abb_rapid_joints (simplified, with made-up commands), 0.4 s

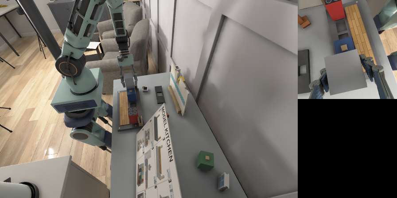R joints 5 34 53 138 -54 59 3, 268 92 124, 0 -44 -90, -100 0 0, 66. Torso joints 400. Base. Camera 314 -602 698, 7 68 -73, 99 -16 -5
MoveAbsJ [4.9,34.3,52.7,137.9,-54.4,58.7,2.7], v10, fine, tool0;
g_MoveTo 66.3;
Set_torso [399.7];
Set_base [0.0,0.0,0.0];

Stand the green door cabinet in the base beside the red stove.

MoveAbsJ [15.8,22.1,65.2,133.3,-39.8,66.5,-12.7], v300, fine, tool0;
Set_base [-0.2,0.1,0.0];
